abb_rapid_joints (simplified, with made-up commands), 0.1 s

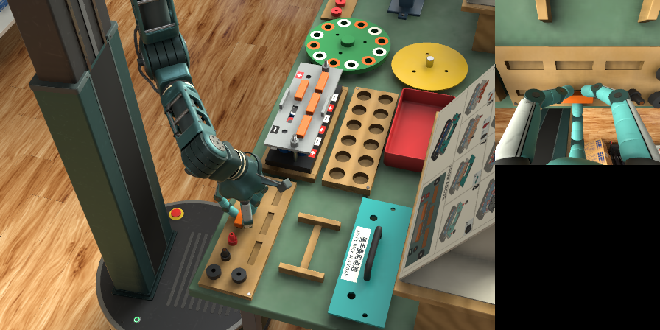R joints 58 2 88 38 -103 73, 287 -206 32, 0 0 -100, -60 -80 0, 20, tips 0 -16 151, 14 8 150, -19 11 152. Torso joints 803. Base. Camera 563 -1014 1114, -21 64 -74, 97 22 -8
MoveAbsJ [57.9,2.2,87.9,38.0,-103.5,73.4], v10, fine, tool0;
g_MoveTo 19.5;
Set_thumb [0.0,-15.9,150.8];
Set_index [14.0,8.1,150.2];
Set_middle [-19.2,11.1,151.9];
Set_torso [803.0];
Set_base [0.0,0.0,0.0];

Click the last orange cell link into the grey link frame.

MoveAbsJ [56.5,0.5,94.4,39.1,-106.4,77.6], v300, fine, tool0;
g_MoveTo 4.2;
Set_thumb [0.0,-11.0,148.8];
Set_index [7.3,4.3,147.2];
Set_middle [-8.3,4.2,147.1];
